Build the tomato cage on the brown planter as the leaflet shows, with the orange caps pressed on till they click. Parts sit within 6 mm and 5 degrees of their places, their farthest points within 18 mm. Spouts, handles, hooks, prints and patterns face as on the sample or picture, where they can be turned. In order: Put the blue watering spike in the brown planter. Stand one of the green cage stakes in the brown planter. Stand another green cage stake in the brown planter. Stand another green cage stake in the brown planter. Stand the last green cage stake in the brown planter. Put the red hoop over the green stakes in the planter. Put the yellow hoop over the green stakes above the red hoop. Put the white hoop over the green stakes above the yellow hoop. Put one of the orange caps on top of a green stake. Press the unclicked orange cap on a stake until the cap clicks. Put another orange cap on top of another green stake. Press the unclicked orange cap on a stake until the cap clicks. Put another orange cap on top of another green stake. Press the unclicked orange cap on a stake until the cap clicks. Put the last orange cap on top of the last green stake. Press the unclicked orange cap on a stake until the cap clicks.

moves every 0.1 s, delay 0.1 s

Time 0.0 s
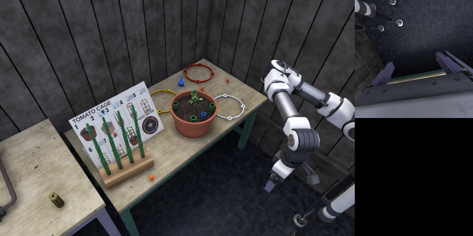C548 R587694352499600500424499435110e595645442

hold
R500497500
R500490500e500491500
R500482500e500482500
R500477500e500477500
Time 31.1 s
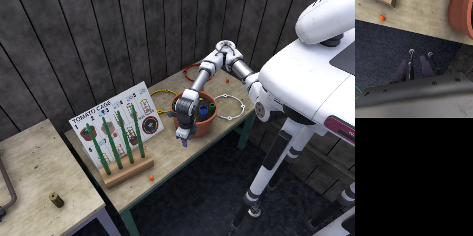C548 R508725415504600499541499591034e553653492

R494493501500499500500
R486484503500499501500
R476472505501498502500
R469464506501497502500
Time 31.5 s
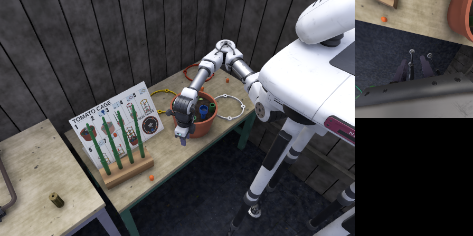C548 R505721416504600499540500592034e553651491

R463457506501496503500
R460454507501496503500
R460452507501495503500
R460452508500495503500
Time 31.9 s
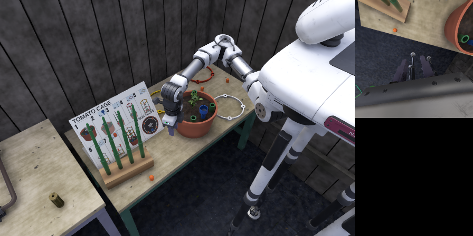C548 R490704418500600501536499593034e548642488

R459453508500496504500
R459453507501496504500
R459454507501496503500
R458456508501496503500e480486482
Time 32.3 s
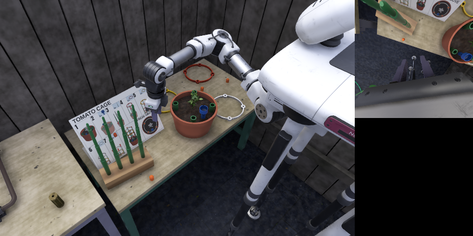C548 R473684422495600501529500596034e542634483

R458466508501496503500
R460478508501496503500
R468489507
R478495505500499502500
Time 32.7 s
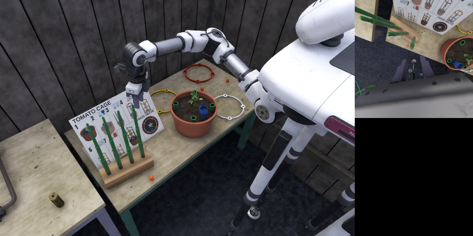C548 R455669425492600502524500597034e533629475

R488499503
hold
hold
hold
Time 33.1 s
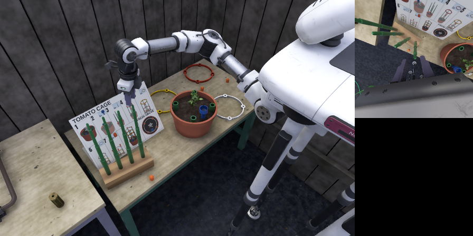C548 R449668426490599502523500597034e530629472

hold
hold
hold
R500500501
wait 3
R499508501501500501500
R498517501
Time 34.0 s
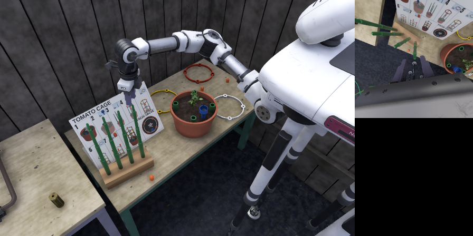C548 R449668427490599502523500597034e530629472

R499527501501500501500
R500534501
R500535500
R499531500500500500466
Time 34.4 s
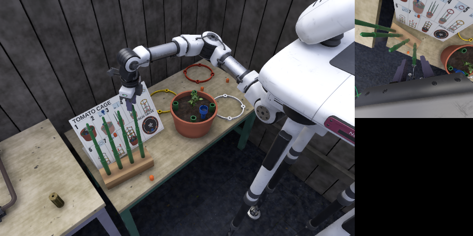C548 R449678427488599504523499597034e531633474

R500524500
R500517500
R500508500
hold
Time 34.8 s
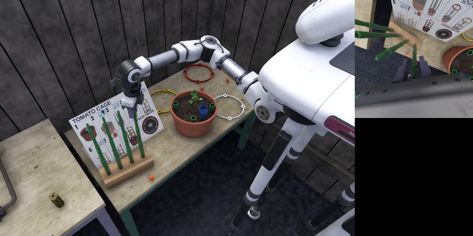C548 R449689427489599504523499597021e530638476

hold
R500490500
R500479500
R501467500
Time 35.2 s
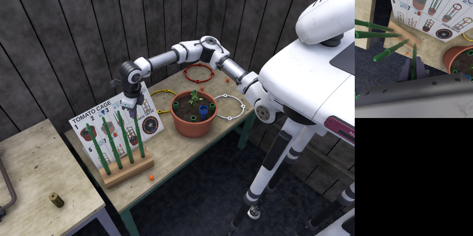C548 R449688427489599504523499597013e530638476

R502460502
R507461511500501500500
R513466521500502500500
R521472535500503500500
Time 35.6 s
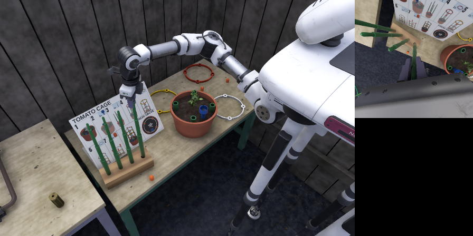C548 R450673429489599504523499597013e532631474

R527476545500503500500
R530478550500504500500
R530478550500504500500
R530478551500504500500
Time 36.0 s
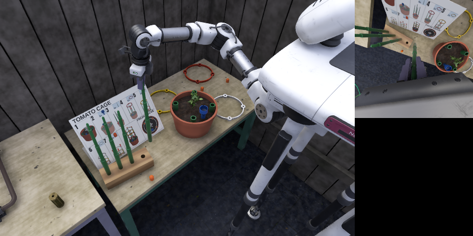C548 R460662446489599504528500596013e546626482

R531479550500504500500
R531479550500504500500e535499512
R530478550500504500500
R530479551500504499500
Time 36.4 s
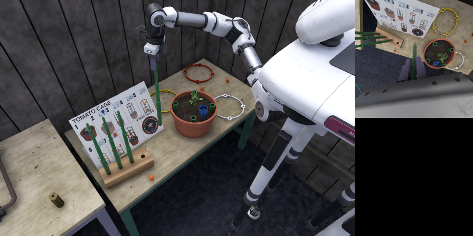C548 R473653468489599504534500594013e562625489

R531479550500504499500
R533481549500504500500
R535484548500504501500
R539487547500504500500
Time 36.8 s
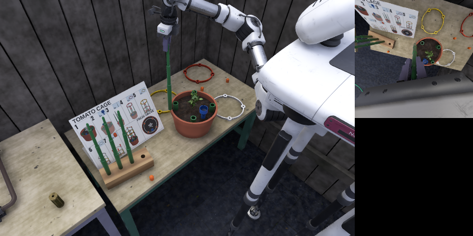C548 R487644489490599505539500592013e575623491

R541490545499504500500e533495500
R543493544499505500500e536492497
R544496542500505500500e535495497
R542498537500504500500
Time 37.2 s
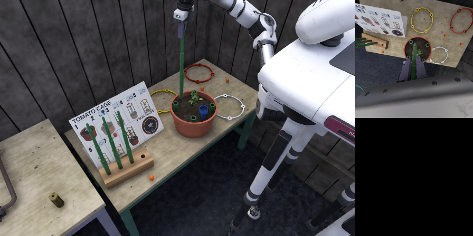C548 R504640509490599504545501589013e590621491

R538501530500503500500
R529502522500502500500
R519501514500502500500
R509500506
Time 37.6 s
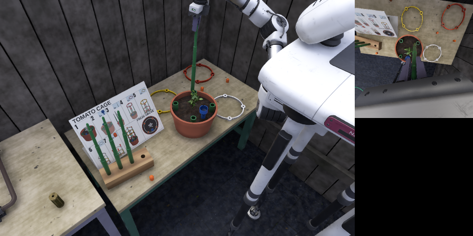C548 R520640522490599505549501587013e601623491

hold
R500500500
hold
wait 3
R500507503
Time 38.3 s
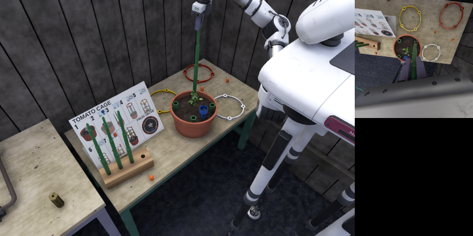C548 R522640524490599505550501587013e603623490

R501513507
R501515508
R500513505
R500511502e505500501
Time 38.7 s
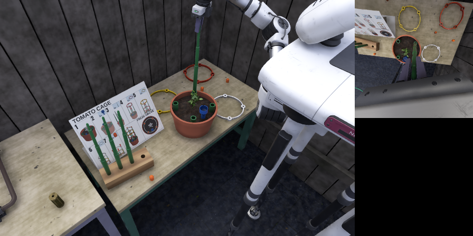C548 R523645526490599505550501587013e603625491

R500510500e506496500
R500510498e507495498
R500512496501500500500e507497497
R500514495501500500500
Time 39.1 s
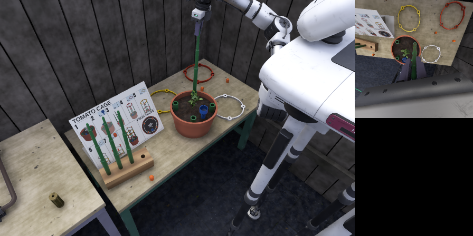C548 R522649526490599505550500587013e606624491

R499515496501500499500
R499518498
R500520500
R501519501
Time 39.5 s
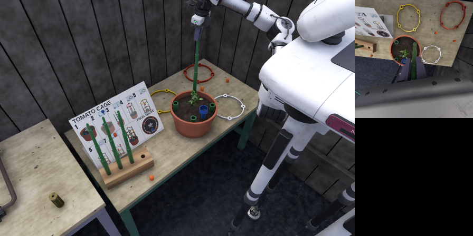C548 R522655525491599507550499587013e608626491

R501516500
R500511500
hold
hold
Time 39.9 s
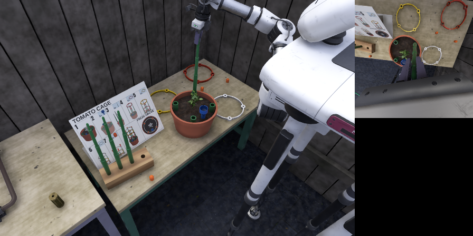C548 R523659524490599507550499587013e609628491

R500506502499500499521
R500501501
R500500501
R500499500500500500500
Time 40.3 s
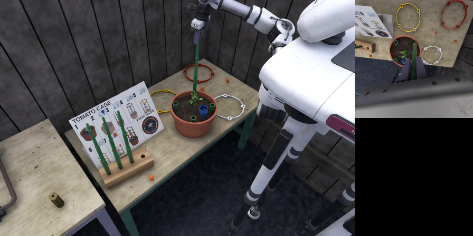C548 R522659525491599507550499587018e609628491

hold
hold
hold
hold
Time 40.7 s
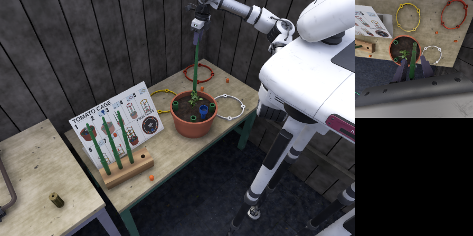C548 R522659525491599507550499587034e609628491

hold
R500490500
R500478500
R500462499
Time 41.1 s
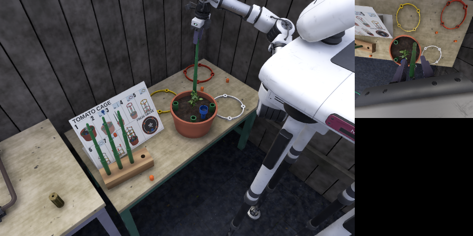C548 R522656525491599506550499587034e609627491

R499452499
R496455495
R491468489500499499500
R481487476500498499500
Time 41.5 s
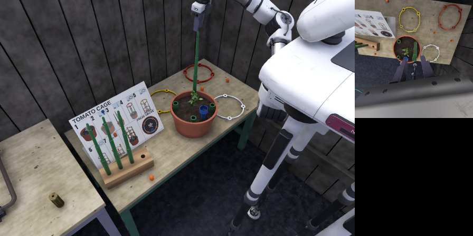C548 R521638523491599507550499587034e604618489

R471502464500497499500
R464511456499496498500
R461514453499496498500
R460516452499496499500
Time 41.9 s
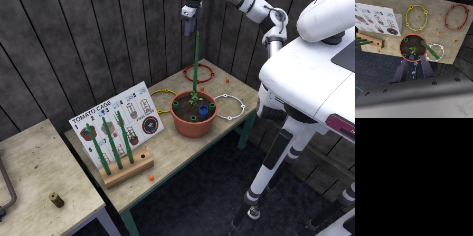C548 R509639508493600505546498589034e597615488

R461515451499496499500
R461515451499496499500
R460515451499496499500
R460515451499496499500e459502497
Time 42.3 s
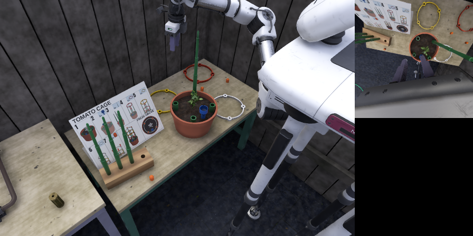C548 R492646487494600504540499591034e584614488

R461515452499497499500
R460515452499497499500
R460515451499496499500
R460515451499496499500
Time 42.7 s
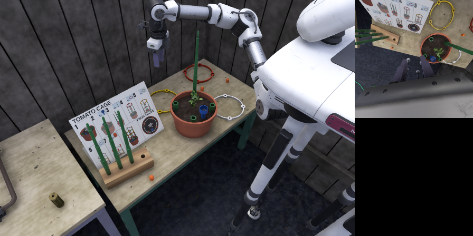C548 R475652466496600503536499593034e566614486

R461515452499496499500
R461515452499496499500
R460515451499496499500
R460515451499496499500
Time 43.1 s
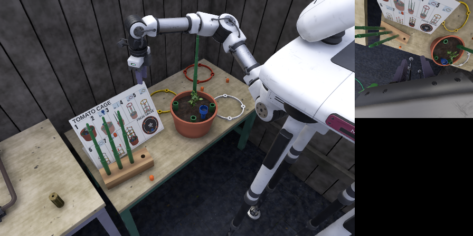C548 R458659446498600501530499595034e545616478

R461515452499496499500
R463514455499497499500
R467513460500497500500
R476510471500497500500
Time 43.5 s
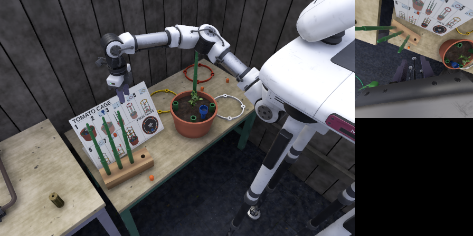C548 R442665426500600500525500597034e526620464

R484506482
R492502491
hold
hold
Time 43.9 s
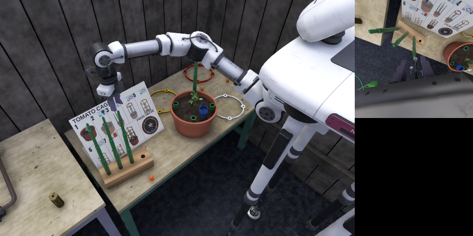C548 R436667418500600500523500597034e518622455

hold
hold
R500508500
R499518501501500501500
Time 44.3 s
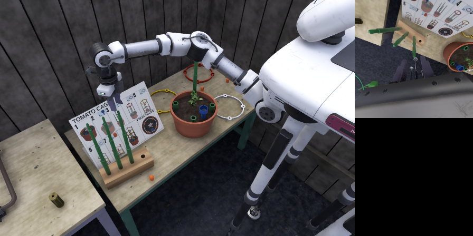C548 R436667419500600500523500597034e518622455

R499529501
R499535501501500501500
R500536500
R500533500500500500466
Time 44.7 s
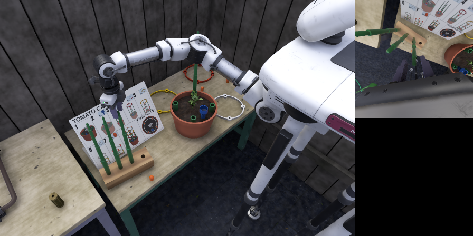C548 R436680419499600502523499597034e518627458

R500524500
R500517500
R500508500
hold
